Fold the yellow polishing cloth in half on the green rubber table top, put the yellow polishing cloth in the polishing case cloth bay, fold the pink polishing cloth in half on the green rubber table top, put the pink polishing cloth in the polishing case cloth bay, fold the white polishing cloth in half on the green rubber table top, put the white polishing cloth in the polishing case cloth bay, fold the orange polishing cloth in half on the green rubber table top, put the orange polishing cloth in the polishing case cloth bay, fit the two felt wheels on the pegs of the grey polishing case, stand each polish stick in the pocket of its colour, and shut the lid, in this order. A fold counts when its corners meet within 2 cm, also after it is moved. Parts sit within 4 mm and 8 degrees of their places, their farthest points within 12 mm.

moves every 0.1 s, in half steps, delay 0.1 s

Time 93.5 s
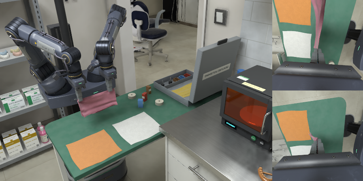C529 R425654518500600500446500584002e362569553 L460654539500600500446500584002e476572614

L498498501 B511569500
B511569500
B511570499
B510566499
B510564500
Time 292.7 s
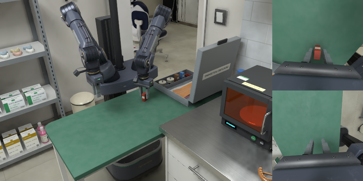C529 R435662539500600500446500584027e404563600 L498693581500600500419500559024e531579626

hold
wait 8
L501496502
L501492502
L501490502
L501490504
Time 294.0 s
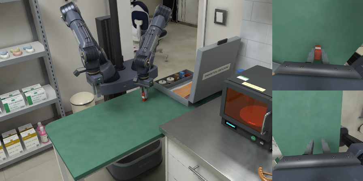C529 R435662539500600500446500584027e404563600 L498692581500600500419500559019e531579627

L501488504
L499488503
L499488503
L501486502
L501484502
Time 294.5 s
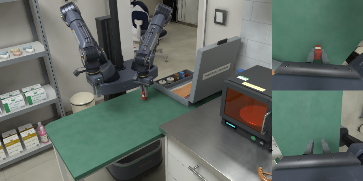C529 R435662539500600500446500584027e404563600 L498690581500600500419500559019e531578628

L501482502
L500482504
L500488504
hold
L501498502
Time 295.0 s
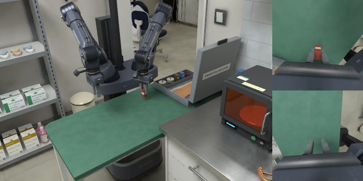C529 R435662539500600500446500584027e404563600 L498686581500600500419500559019e532576630

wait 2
L501498502
L500496500499500503500
L500492500
L501488502
L501486504
L501484504
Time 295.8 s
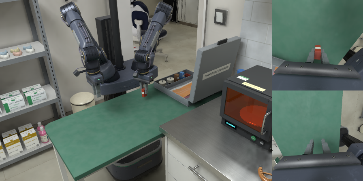C529 R435662539500600500446500584027e404563600 L498685581499600500419499559019e533576632

L501482502
L501478502
L501476502
L501474504
L504472505
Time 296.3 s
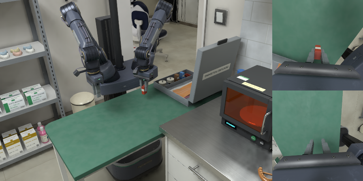C529 R435662539500600500446500584027e404563600 L498679581499600500419499559019e533574635

L507470508
L515474516500496500500
L522480522500494500500
L527488526500490500500
L531496529500486500500
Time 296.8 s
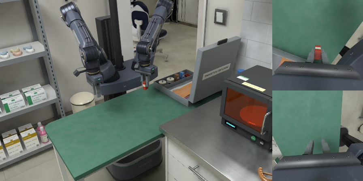C529 R435662539500600500446500584027e404563600 L502673584499600500418499557019e536570641

L533500530500484500500
L536498531500482500500
L533498530502484499500
L533500530502484499500
L533500530500484500500
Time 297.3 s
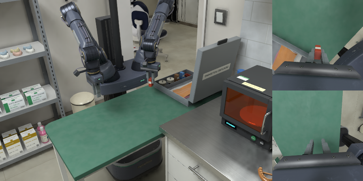C529 R435662539500600500446500584027e404563600 L511673592499600500410499544019e539568649

L533500530500484500500
L533500530499484498500
L533500530499482498500
L532500530500484500500
L533500530500484500500
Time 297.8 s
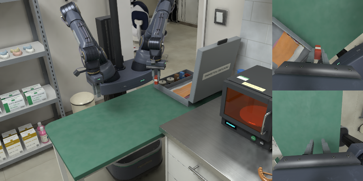C529 R435662539500600500446500584027e404563600 L520674599500600500404500529019e541565657

L533500530500484500500
L534500532500484500500
L532498530500484500500
L532500530500482500500
L533500528500484500500
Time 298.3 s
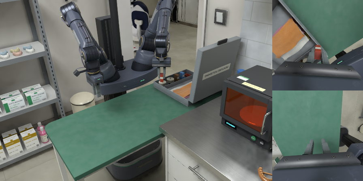C529 R436662539500600500446500584027e404563600 L529674607499600500401500514019e542564666

L533500530500484500500
L533498530500484500500
L533498530500484500500
L533500530500484500500
L533500530500482500500
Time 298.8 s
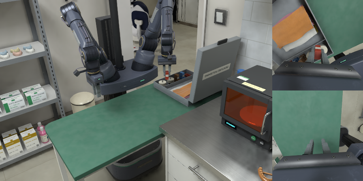C529 R436662539500600500446500584027e404563600 L538674614499600499400499499019e543563673

L531500529502484499500
L532500530502484499500
L533500530500484500500
L533500530499482498500
L531500529499484498500
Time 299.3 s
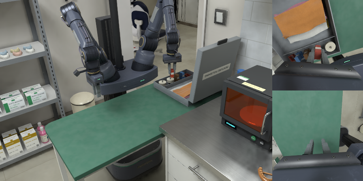C529 R436662539500600500446500584027e404563600 L547674622499600500401499483019e542562679

L532500530500484500500
L533500530500484500500
L533500530500484500500
L531498529500484500500
L531498529500484500500
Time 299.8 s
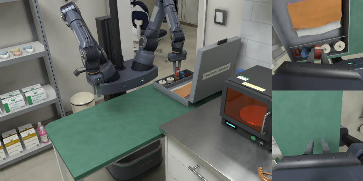C529 R436662539500600500446500584027e404563600 L556675629499600500405499468019e541562685

L533500530500484500500
L531500529500484500500
L518500519
hold
hold
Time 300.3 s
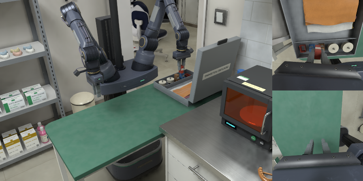C529 R436662539500600500446500584027e404563600 L562675635499600499409499458019e541562687

L500498500
L501498504500498500500
L512498513500492500500
L524500523500486500500
L530500527500486500500
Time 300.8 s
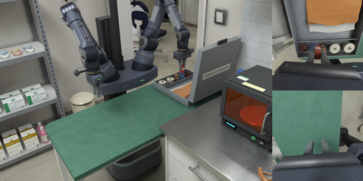C529 R436662539500600500446500584027e404563600 L565675637499600500412499453019e540562688

L529500525500486500500
L527498524500488500500
L522500522500492500500
L519500520
L521498520501498497500
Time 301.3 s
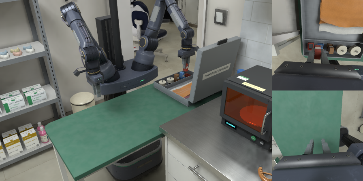C529 R436662539500600500446500584027e404563600 L571675643499600500416499445019e540562689

L517498517
L515500516500500500500
L512500514
L512498513
L508498510
